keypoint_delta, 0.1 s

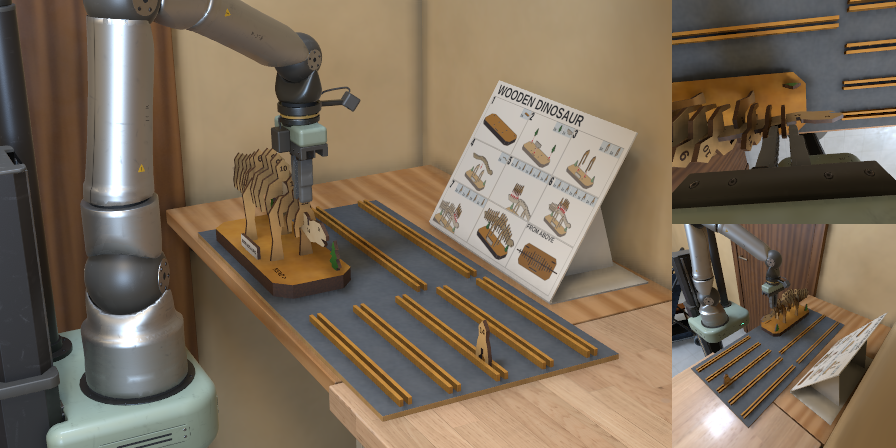R -73 579 1730, 0 100 0, 42 0 -91, 12. Base. Camera 750, -1 34 94, 100 3 0

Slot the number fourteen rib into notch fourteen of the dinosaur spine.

R501482499500500500500500500 B500500500
